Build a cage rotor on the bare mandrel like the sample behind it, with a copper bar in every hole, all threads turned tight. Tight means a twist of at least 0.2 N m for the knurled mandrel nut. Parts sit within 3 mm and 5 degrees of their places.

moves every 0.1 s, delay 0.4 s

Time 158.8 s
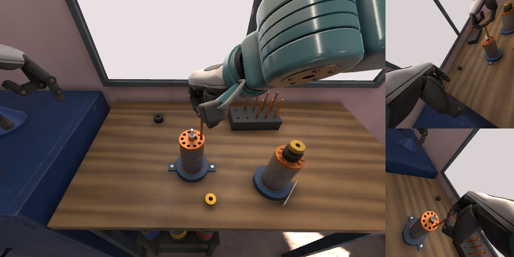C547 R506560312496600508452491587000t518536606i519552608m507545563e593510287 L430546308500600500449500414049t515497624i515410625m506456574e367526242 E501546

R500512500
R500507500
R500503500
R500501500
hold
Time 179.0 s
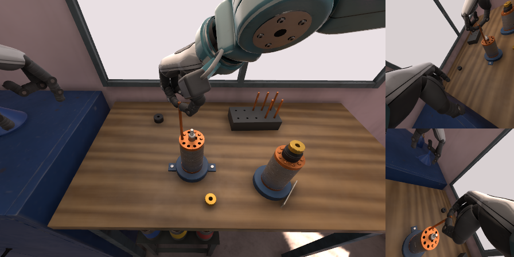C546 R495551313495600507434491575000t517536605i520553607m507545563e586498284 L430546308500600500449500414049t515497624i515410625m506456574e367526242 E501546

R500505500t502506498i501494497
R501510500
R501514500
R500519500
R500523500
R500527500
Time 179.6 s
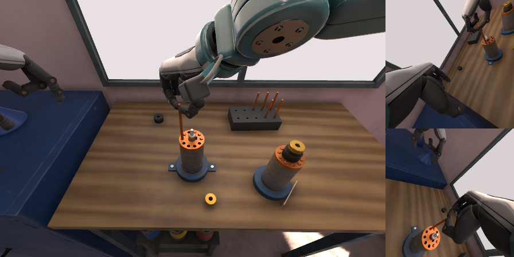C547 R495553313495600507434491575000t518537606i520553608m507545563e586499285 L430546308500600500449500414049t515497624i515410625m506456574e367526242 E501546

R500529500e497510507
R500525500
R500520499501500500500
R500513500
R500507500
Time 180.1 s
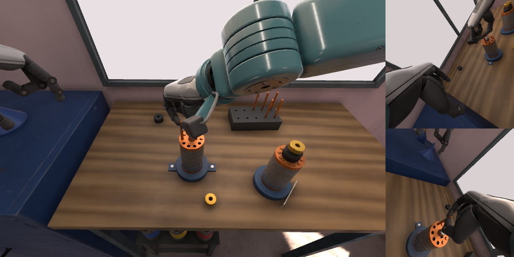C547 R495567313495600507434491575000t518537606i520553608m507545563e585504288 L430546308500600500449500414049t515497624i515410625m506456574e367526242 E501546

R500503500
hold
hold
hold
Rt500503499i500497498
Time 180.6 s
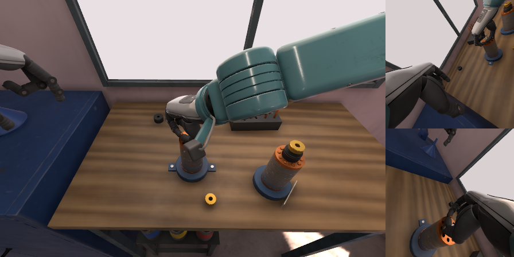C546 R495572313495600508434491575000t518537606i520553608m507545563e585508290 L430546308500600500449500414049t515497624i515410625m506456574e367526242 E501546

Rt499500500i500499500
Rt500499500i500501500
Rt500498500i500502500
R500497500t500498500i500503500
R500493500t500497501i500503500
R501483501t500492500i499509499m500499504
R503475502500499500500t500494500m500498507
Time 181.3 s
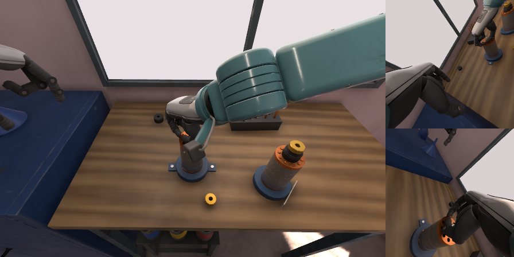C547 R495572313495600508434491575000t518535606i520554608m507545563e585508290 L430546308500600500449500414049t515497624i515410625m506456574e367526242 E501546

R512473508500498500500t499498500i498506500m500498508
R524477515499497500500m500500506
R538490523499496500500m500501504e535507485
R547501529500495501500m500501503e541517484
R552509532500495500500e540522484
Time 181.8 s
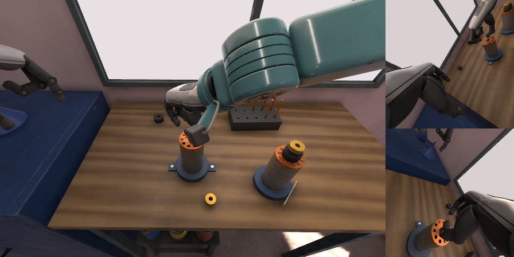C546 R498562315495600508433491573009t518529607i518563608m507543570e588504287 L430547308500600500449500414049t515497624i515410625m506456574e368526242 E501546

R553512532500496500500
R552513532500496500500
R552513533500496500500
R552513533500496499500
R552513532500495499500
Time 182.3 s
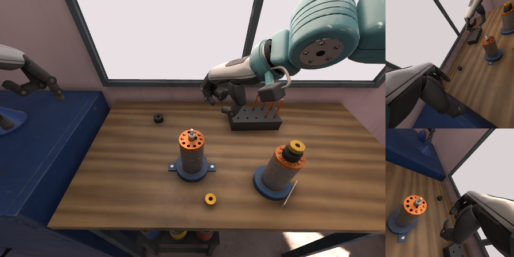C547 R521563329493600507428490568009t517530607i518564608m507544574e608512279 L430546308500600500449500414049t515497624i515410625m506456574e367526242 E501546

R549513530500495499500e509517495
R545512527501496500500e505513498
R535510522501497499500
R526509516500498499500
R515507510
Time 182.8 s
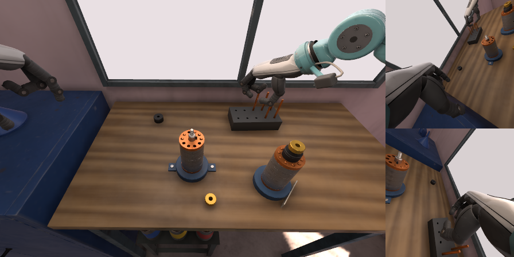C547 R551571347493600505422491562009t517530607i518564608m507544574e617525274 L430546308500600500449500414049t515497624i515410625m506456574e367526242 E501546

R507504505
R502501502
hold
hold
hold
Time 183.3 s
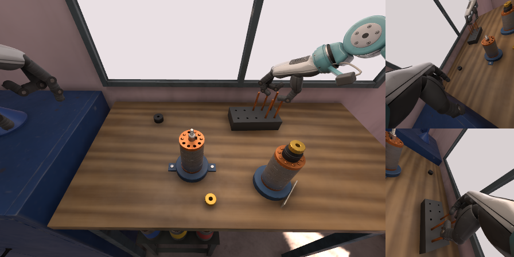C547 R561574354493600505421491560009t517530607i518564608m507544574e617529275 L430546308500600500449500414049t515497624i515410625m506456574e367526242 E501546

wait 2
R500502500
R500505500
R500510500501499500500
R500513500
R500511500
R500506500
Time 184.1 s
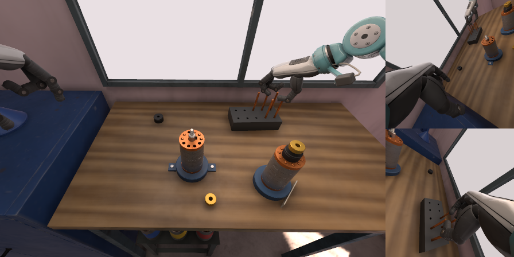C547 R561575354493600505421491560009t517530607i518564608m507544574e617529275 L430546308500600500449500414049t515497624i515410625m506456574e367526242 E501546

R500503500
hold
hold
hold
Rt500505500i500495500
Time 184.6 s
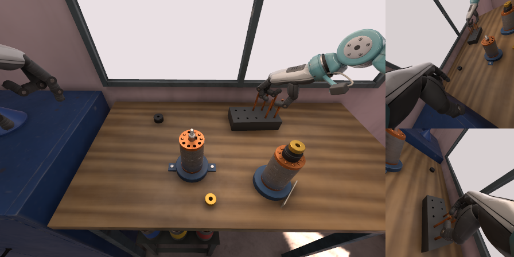C547 R561579354493600506420491559009t517530607i518564608m507544574e617531275 L430546308500600500449500414049t515497624i515410625m506456574e367526242 E501546

hold
Ri501495500
Ri501495500
Rt501501500i501495500
Rt500502500i500495500
Rt500503499i500495499
Rt500503499
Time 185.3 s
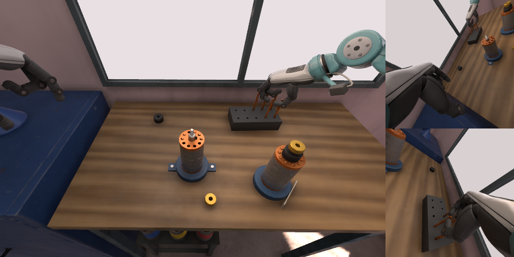C547 R561580354493600506420491559002t517534607i518559608m507544574e617531275 L430546308500600500449500414049t515497624i515410625m506456574e367526242 E501546

Rt500500499i500498499
Rt501502498i501497498m500500498
Rt501504497i501495497m500500497
Rm500500497
R500498500t501506497i501494497m500500497
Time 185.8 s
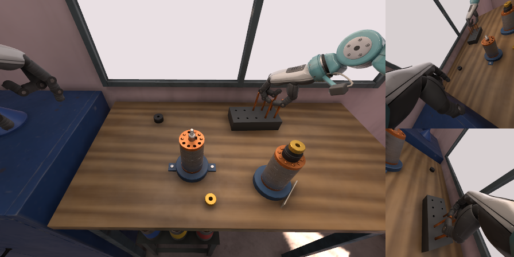C547 R561580354493600506420491559000t517536607i519554608m507544574e617531275 L430546308500600500449500414049t515497624i515410625m506456574e367526242 E501546

R500495500m500500497
R500488500m500500497
R500479499m500500497
R497468498e498486500
R492458495500498500500m500500497e496479500
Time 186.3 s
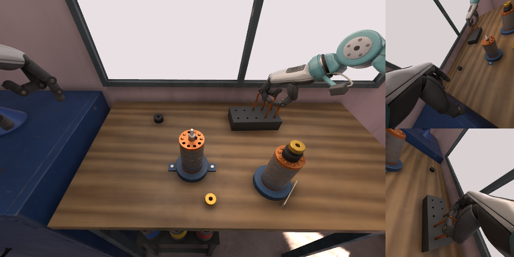C547 R561579354493600506420491559000t518536606i519552608m507544570e617531275 L430546308500600500449500414049t515497624i515410625m506456574e367526242 E501546

R480458488499495500500
R466465480500492500500m500500497
R455475474500489500500
R449481471500487500500
R447484470500487500500m500501499e485487509
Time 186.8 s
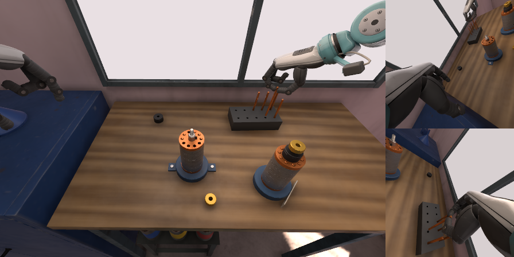C547 R558563352493600506419491558000t518536606i519552608m507544566e616523275 L430546308500600500449500414049t515497624i515410625m506456574e367526242 E501546

R447485469500487500500e483485510
R447486468500487500500e480486512
R446488469500487500500e476487514
R448491470500488501500e473488515
R451495472500488501500e473490514
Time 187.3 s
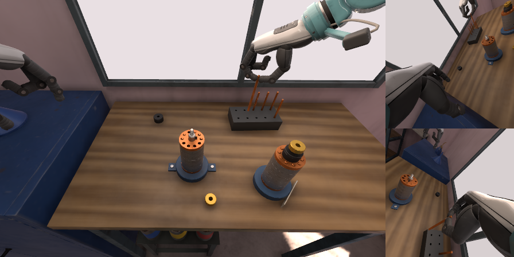C547 R533551337492600505409491540000t518536606i519552608m507544563e609516279 L430546308500600500449500414049t515497624i515410625m506456574e367526242 E501546

R459499476500490500500e476493512
R469502482500493500500
R480504488500495501500
R489503494500497501500
R496502498
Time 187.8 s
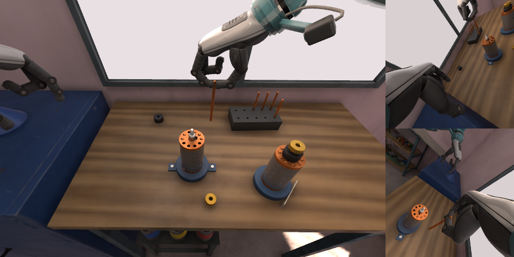C547 R506547322492600503402491518000t518536606i519552608m507545563e596510286 L430546308500600500449500414049t515497624i515410625m506456574e368526242 E501546

R499501499
hold
hold
hold
hold
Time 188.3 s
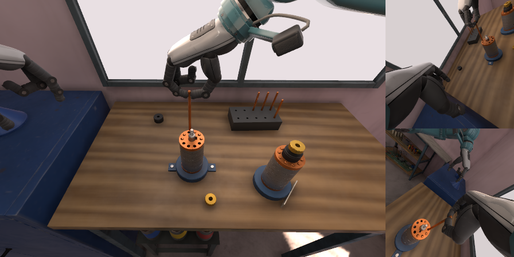C547 R498548317491600503401491512000t518536606i519552608m507545563e592511288 L430546308500600500449500414049t515497624i515410625m506456574e367526242 E501546

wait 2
R499500501
R499501501
R499503501
R499504500
R499504500
R500504500
R500503500
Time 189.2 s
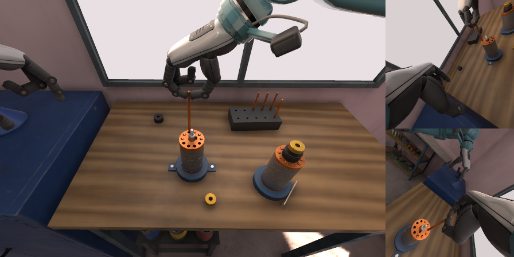C547 R498548317491600503401491512000t518536606i519552608m507545563e592511289 L430546308500600500449500414049t515497624i515410625m506456574e367526242 E501546

R500502500
R500501500
hold
hold
R500502500
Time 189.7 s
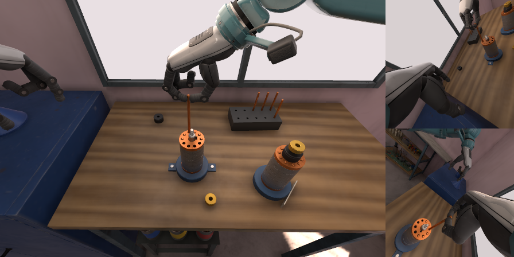C547 R498550317491600503401491512000t518536606i519552608m507545563e592512289 L430546308500600500449500414049t515497624i515410625m506456574e367526242 E501546

R500505500
R500510500
R500514500
R500519500
R500523500e502508502
R500527500e501507502
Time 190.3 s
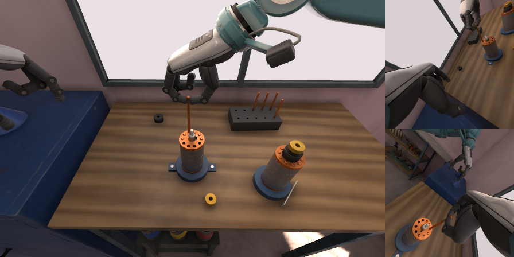C547 R498552317491600503401491512000t518536606i519552608m507545563e592513289 L430546308500600500449500414049t515497624i515410625m506456574e367526242 E501546

R500529500
R500525500
R500520500
R500513500
R500507500
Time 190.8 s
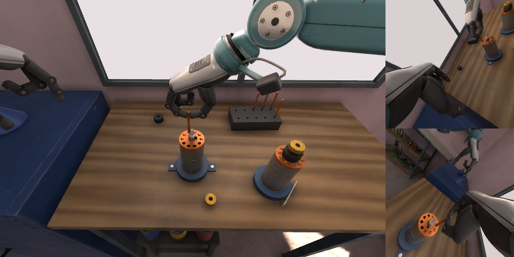C547 R498564317491600503401491512000t518536606i519552608m507545563e593517290 L430546308500600500449500414049t515497624i515410625m506456574e367526242 E501546

hold
hold
hold
R500500500t500503499i500497498
R500501500t499500500i500499500
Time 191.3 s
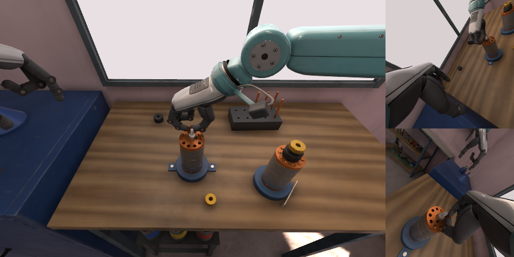C547 R498572317491600503401491512000t518536606i519552608m507545563e593520291 L430546308500600500449500414049t515497624i515410625m506456574e367526242 E501546

Rt500499500i500501500
R500499500t500498500i500502500
R500496500t501498500i500503499
R501492501t501497500i500503500
R507487504t500494500i499509500m500499504
R516484508500501500500t500496500m500498507
R531489516499503500500t500499500m500498507e520501489
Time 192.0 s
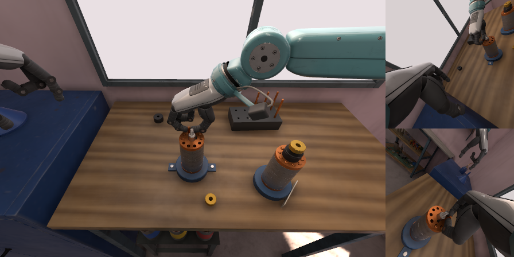C547 R498572317491600503401491512000t518534606i519554608m507545563e593520291 L430546308500600500449500414049t515497624i515410625m506456574e367526242 E501546

R544496523499504500500t500501500m499500506e526506486
R553503528500504500500m499501505e529512484
R557506530500505500500e527514484
R558506530500505499500e523514485
R558507529499505499500e518514488
